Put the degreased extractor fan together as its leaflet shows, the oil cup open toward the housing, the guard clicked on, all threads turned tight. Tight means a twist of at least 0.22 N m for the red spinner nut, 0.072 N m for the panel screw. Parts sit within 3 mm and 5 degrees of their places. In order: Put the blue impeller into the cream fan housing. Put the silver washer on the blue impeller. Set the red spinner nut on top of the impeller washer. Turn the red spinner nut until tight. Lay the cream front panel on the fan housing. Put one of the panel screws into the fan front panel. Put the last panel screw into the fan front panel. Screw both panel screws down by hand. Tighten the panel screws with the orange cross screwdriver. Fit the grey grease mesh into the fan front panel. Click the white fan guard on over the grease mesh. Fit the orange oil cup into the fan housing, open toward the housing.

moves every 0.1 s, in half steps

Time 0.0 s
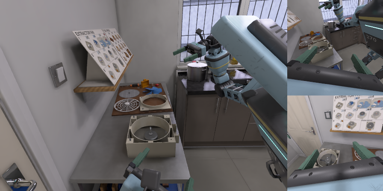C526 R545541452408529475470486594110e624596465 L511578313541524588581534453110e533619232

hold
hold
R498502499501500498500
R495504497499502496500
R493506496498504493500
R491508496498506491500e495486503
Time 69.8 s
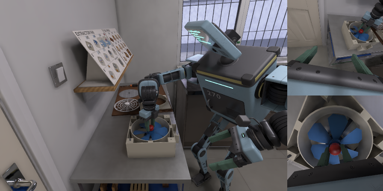C526 R503629412501600500571499570035e510587488 L550599340429564528537500593110e665583319

R500502500501542498500
hold
hold
R500502500500500500510
R500502500500500500509
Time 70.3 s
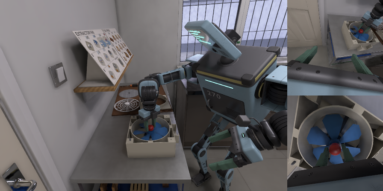C526 R503630412501600500578500563044e510588488 L550599340429564528537500593110e665583319

hold
hold
R500498500501492498500
R500498500500454500500
R500500500500414500500
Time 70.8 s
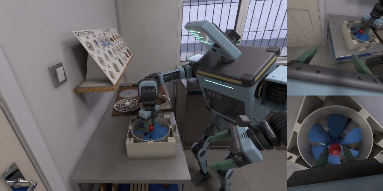C526 R503629412501600500568499573044e510587488 L550599340429564528537500593110e665583319

R500500500500396500500
R500500500500392500500
R500500500500390500500
R500500500498392499500
R500500500498392499500
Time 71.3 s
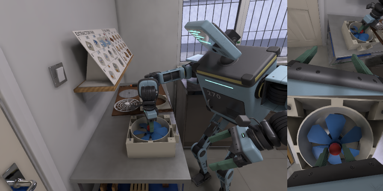C526 R503629412501600500476500597044e509585489 L550599340429564528537500593110e665583319

R500500500500392500500
R500500500500392500500
R500498500498390499500
R500500500498390499500
R500500500500392500500
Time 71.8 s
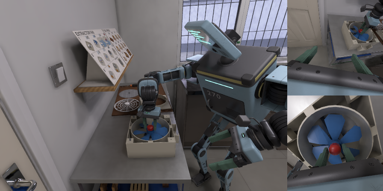C526 R503629412501600500405501530044e509584489 L550599340429564528537500593110e665583319

R500500500500392500500
R500500500498392499500
R500500500498392499500
R500500500500390500500
R500500500500390500500
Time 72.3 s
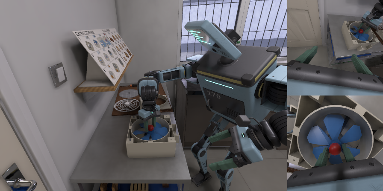C526 R503629412501600500424501435044e509583489 L550599340429564528537500593110e665583319

R500500500498392499500
R500500500498392499500
R500500500500392500500
R500500500500392500500
R500500500500392500500
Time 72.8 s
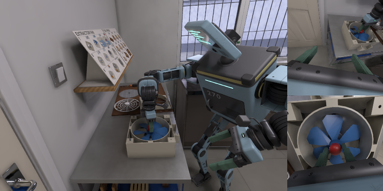C526 R503629412501600500525500403044e509582489 L550599340429564528537500593110e665583319

R500500500500390500500
R500500500498390499500
R500500500498392499500
R500500500500400500500
R500500500500436500500
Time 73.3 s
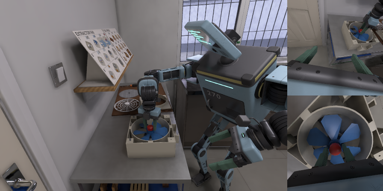C526 R503629412502600500591499459044e509581489 L550599340429564528537500593110e665583319

hold
hold
R500500500500500500500
R500500500500500500484
hold
hold
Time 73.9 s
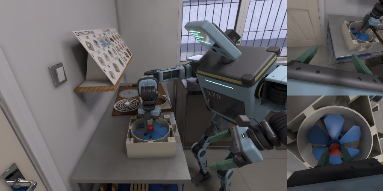C526 R503629412502600500595498469035e509581489 L550599340429564528537500593110e665583319

hold
R500500500499524502500
R500500500500568500493
R500500500500598500500
R498500499502608501500
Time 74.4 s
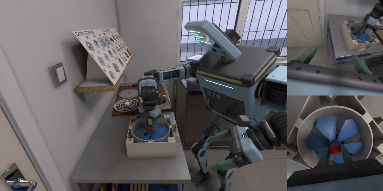C526 R503629412501600500574499432035e509581490 L550599340429564528537500593110e665583319

R498500499502608501500e501496498
R498500499502608501500
R498500499502610501500
R498500499502610501500
R498500499502610501500
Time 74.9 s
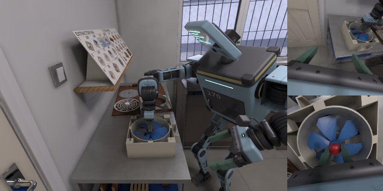C526 R503630412501600499481500402035e509582489 L550599340429564528537500593110e665583319

R500500500502608499500
R500500500502608499500
R500500500502610499500
R499500502502610499500
R499500502502608499500
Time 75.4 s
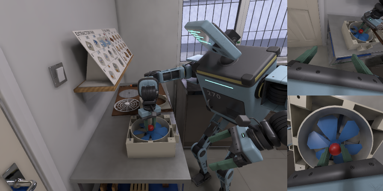C526 R503630412501600499407500465035e509583489 L550599340429564528537500593110e665583319

R499500502501608498500
R500500500501610498500
R500500500501610498500
R500500500501608498500
R500500500501608498500
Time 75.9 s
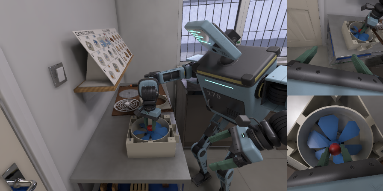C526 R503630412500600500421500561035e509585489 L550599340429564528537500593110e664583319

R500500500501608498500
R500500500501610498500e501500498
R500500500501610498500
R500500500500610500500
R500500500500612500500
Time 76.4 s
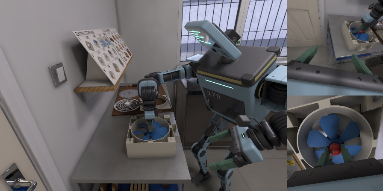C526 R503630412501600500508500600036e509586489 L550599340429564528537500593110e665583319

R500502500500612500500
R500502500502612501500
R500502500502590501500
R500502500500546500500
hold
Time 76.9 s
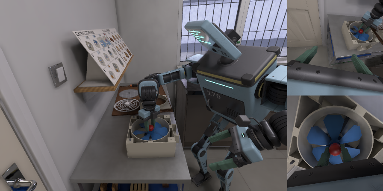C526 R503630412501600500576499565035e510588488 L550599340429564528537500593110e665583319

hold
R500500500500504500511
hold
hold
hold
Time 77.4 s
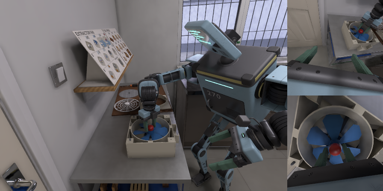C526 R503630412501600500578499563045e510588488 L550599340429564528537500593110e665583319

R500496500
R500470500e498478501
R498444506500498500500e493450502
R488440532505488503500e490442522
R478454560509476506500e487444548
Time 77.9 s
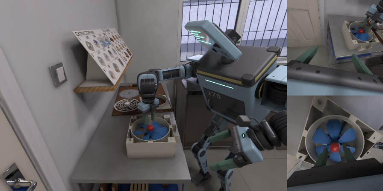C526 R502621415500600501575499566045e508580490 L550599340429564528537500593110e665583319

R468470585510466511500e486446569
R462482598511462513500e490454586
R461486601512460516500
R463490602511460515500
R465496602510460517500
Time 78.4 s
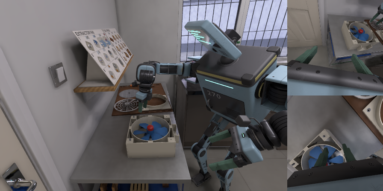C526 R491615443483598508545500589045e506570513 L550599340429564528537500593110e665583319

R467498603508460517500
R471504602508460519500
R474510601506460518500
R480516600504460518500
R484520599503460519500
